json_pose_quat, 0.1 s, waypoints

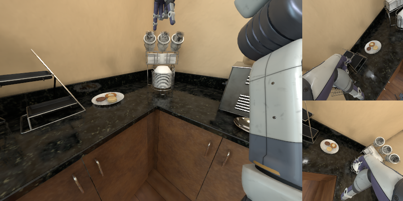R 527 -297 1304, 0 0 -100, 100 0 0, 72, tips 15 -12 123, 15 105 124, 6 43 74, -10 40 66, -22 39 60. L 493 112 1336, 0 0 -100, -100 0 0, 72, tips 15 12 123, 16 -105 124, 6 -43 74, -10 -40 66, -22 -39 60. Base. Head -28 26. Camera 133 -41 1215, 79 -42 -44, -47 -88 0
{"right": {"position": [0.527, -0.297, 1.304], "rotation": [0.001, -0.707, -0.707, 0.001], "gripper": 0.072, "thumb": [0.015, -0.012, 0.123], "index": [0.015, 0.105, 0.124], "middle": [0.006, 0.043, 0.074], "ring": [-0.010, 0.040, 0.066], "little": [-0.022, 0.039, 0.060]}, "left": {"position": [0.493, 0.112, 1.336], "rotation": [0.002, 0.707, -0.707, -0.001], "gripper": 0.072, "thumb": [0.015, 0.012, 0.123], "index": [0.016, -0.105, 0.124], "middle": [0.006, -0.043, 0.074], "ring": [-0.010, -0.040, 0.066], "little": [-0.022, -0.039, 0.060]}, "base": [0.000, 0.000, 0.000], "head": [-0.485, 0.459]}

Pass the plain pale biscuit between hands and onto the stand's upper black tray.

{"right": {"position": [0.524, -0.299, 1.305], "rotation": [0.000, -0.707, -0.707, 0.000], "index": [0.016, 0.106, 0.124], "ring": [-0.010, 0.040, 0.067], "little": [-0.021, 0.038, 0.060]}, "left": {"position": [0.491, 0.110, 1.337], "rotation": [0.001, 0.707, -0.708, 0.000], "gripper": 0.071, "index": [0.016, -0.106, 0.124], "ring": [-0.010, -0.040, 0.067], "little": [-0.021, -0.038, 0.060]}, "base": [0.021, 0.008, -0.032]}
